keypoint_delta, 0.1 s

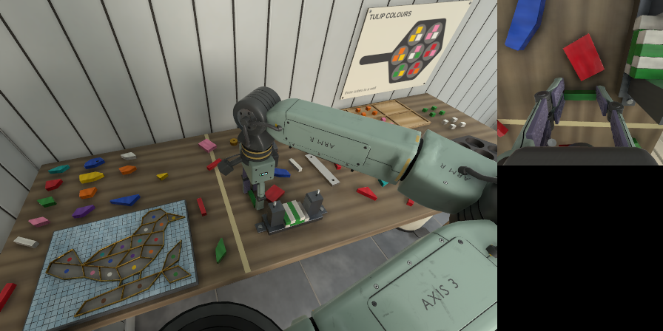R 17 466 359, 0 100 0, 34 0 -94, 49. Base. Camera 487, 0 71 71, 100 0 0

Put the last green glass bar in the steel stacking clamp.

R500498500502500495498500505 B500500500
